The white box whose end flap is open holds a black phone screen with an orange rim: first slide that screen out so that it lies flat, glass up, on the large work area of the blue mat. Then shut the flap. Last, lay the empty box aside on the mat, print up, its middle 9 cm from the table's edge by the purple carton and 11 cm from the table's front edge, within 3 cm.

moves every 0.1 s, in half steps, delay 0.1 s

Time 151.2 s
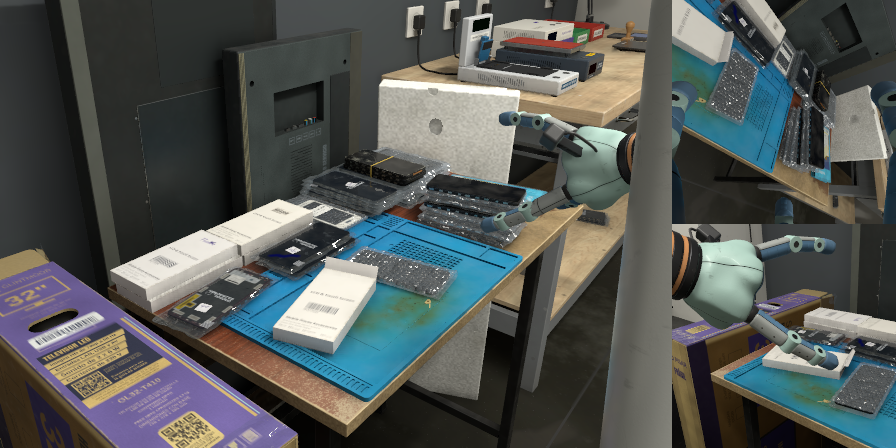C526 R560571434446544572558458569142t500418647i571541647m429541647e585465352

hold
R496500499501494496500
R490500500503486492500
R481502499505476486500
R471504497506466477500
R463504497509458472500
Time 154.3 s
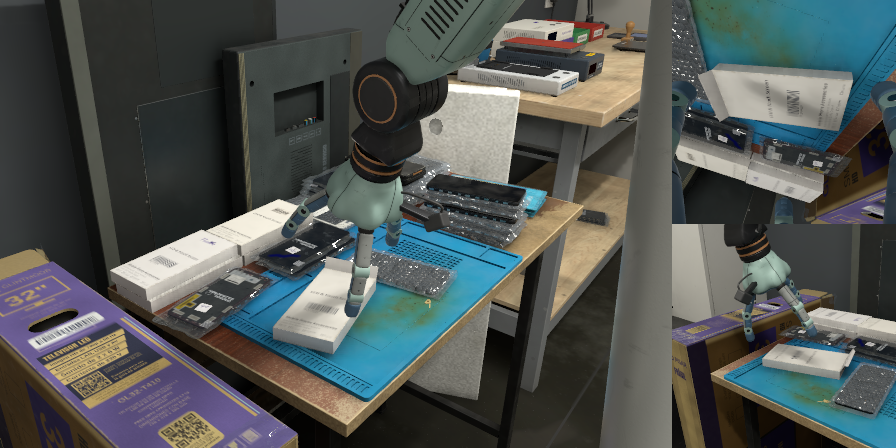C526 R504595425480593530422503438142t500418647i571541647m429541647e556474359

R502504501t500501500
R499514509493500495500
R496528517484498489500i499500500m501500500
R495542525474498485500t500504501i494497502m506497502
R494552530470498484500t500502500i498499500m502499500
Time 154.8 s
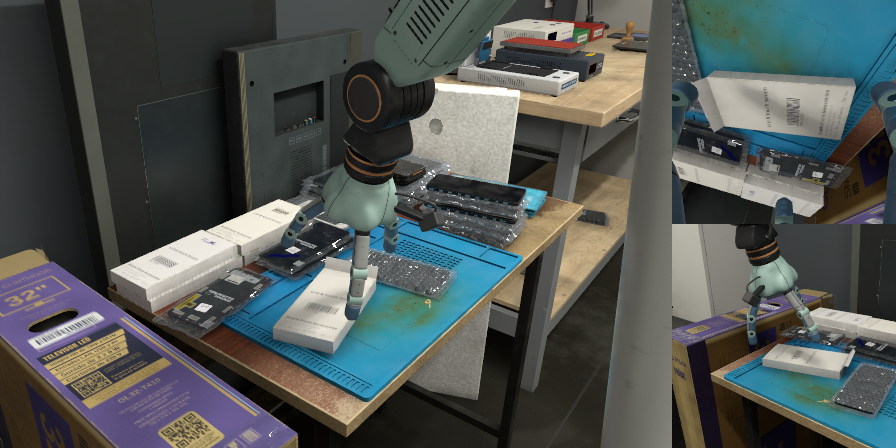C526 R503599427485597521422502437142t500419647i570541647m430541647e554477363

R492556529470498484500t500503501i496498501m504498501
R492560526473498483500t500501499i500499499m500500499
R495554518482498490500t500502501i497498501m503498501
R499548509493498495500t500501499i500500499m500499499
R501540503t500502501i497498501m503498501
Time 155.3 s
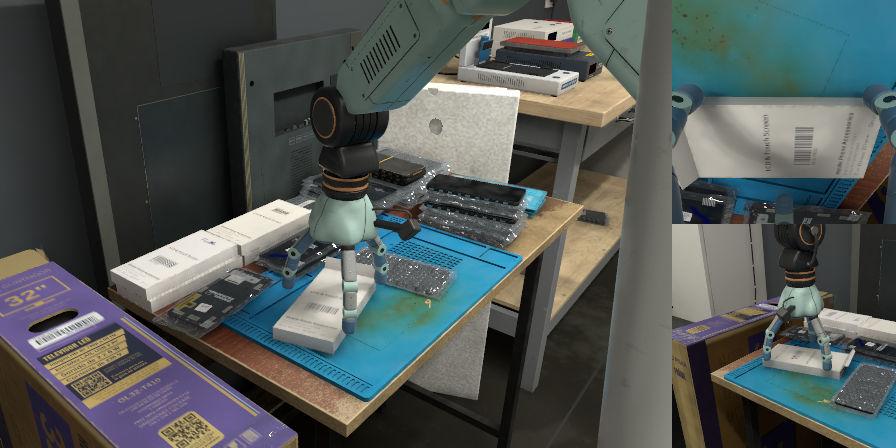C526 R502614433497600498423497436136t500423647i565538648m434538648e545497377

R500530500t500500499i501500499m499500499
R500516500t500503501i497498501m503499501
Rt500499499i502501499m498501499
Rt500499499i501501499m499501499
Rt500505499i497499499m502499499
Rt500513500i491495499m509495499
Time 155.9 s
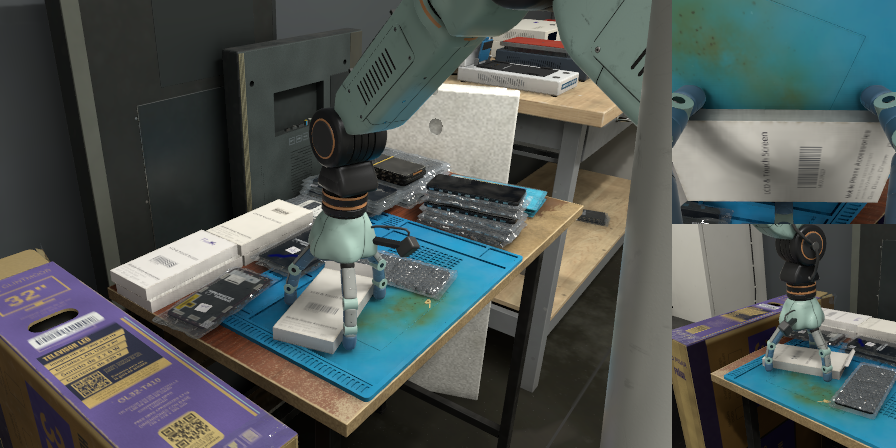C526 R502619433498600499424497436135t500424647i565537647m435538647e543501380

Rt500512500i490495500m510494500
Rt500508500i496498500m508495500
Rt500505500i496498500m499500500
Rt500496501i496498501m504497501
Rt500499501i491495501m509494501
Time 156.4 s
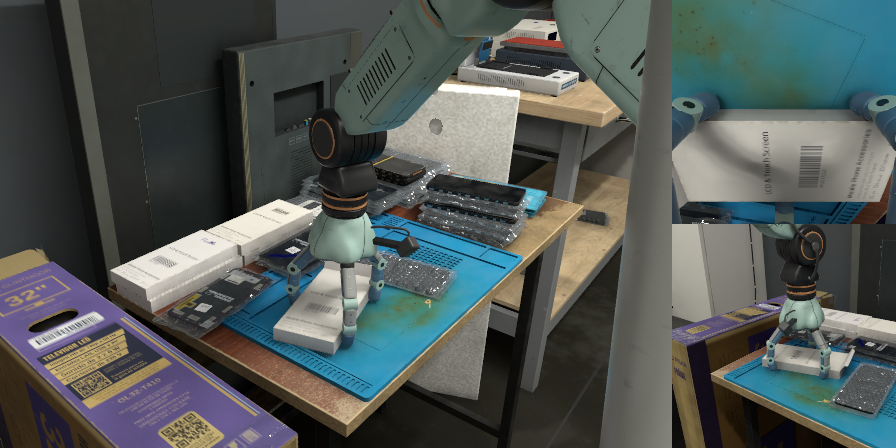C526 R502619433498600499424497436115t500436646i556533647m442534646e543501380

Rt500502501i490494501m513492501
Rt500504501
hold
hold
R500486500
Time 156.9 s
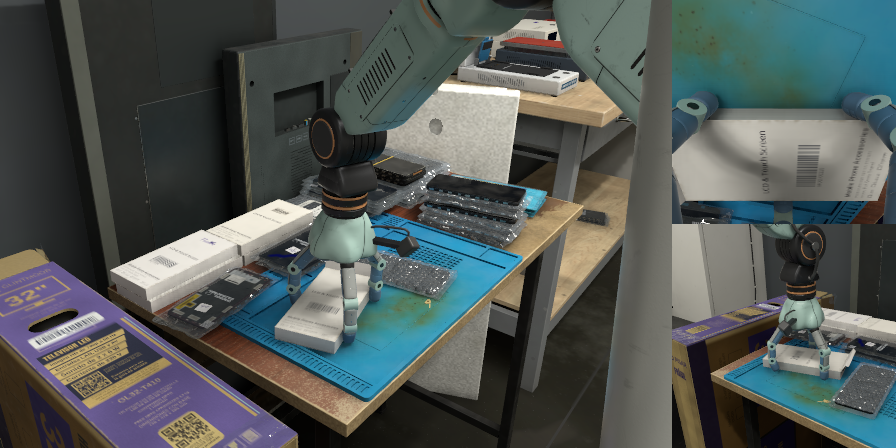C526 R502619433498600499424497436111t500434648i553528647m444532647e543501380

R500470500499504502500
R501466503499516502500
R501472506498532503500
R501482506497542505500
R501488506497548505500
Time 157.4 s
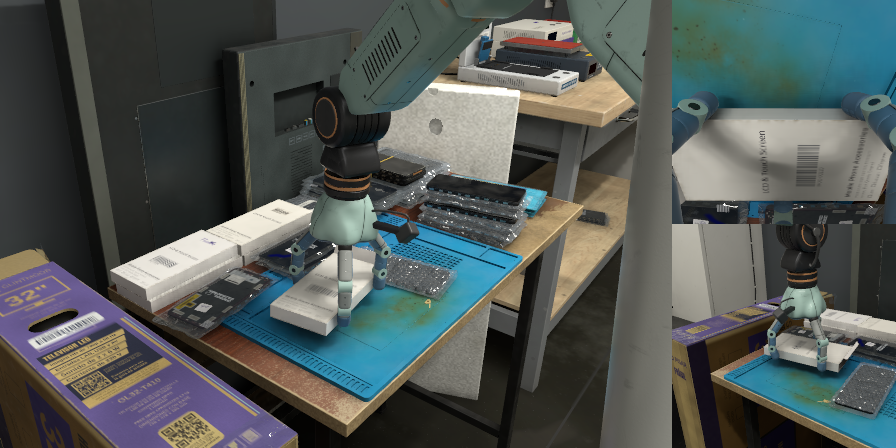C526 R502613434495600498414495450111t500434648i553528647m444532647e545498378

R501492506498552506500
R500494507498554506500
R502496508495556507500
R502496508497556508500
R503496507498558506500
